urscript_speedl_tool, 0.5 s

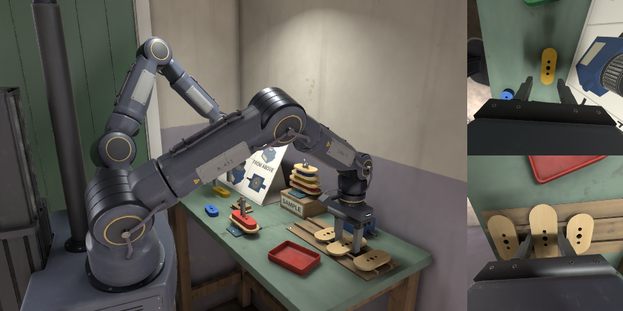R 293 504 820, 0 100 0, -51 0 86, 49. L -53 465 1207, 0 100 0, 82 0 58, 50. Base. Camera 528, -1 29 96, 100 2 0

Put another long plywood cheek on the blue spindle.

speedl(in_tool([0.000, 0.000, 0.000, 0.00, 0.00, 0.00]), a=5) # right
rq_move(163) # right
speedl(in_tool([0.028, 0.009, 0.046, 0.01, 0.00, 0.00]), a=5) # left
rq_move(138) # left
set_base([0.000, 0.000, 0.000])
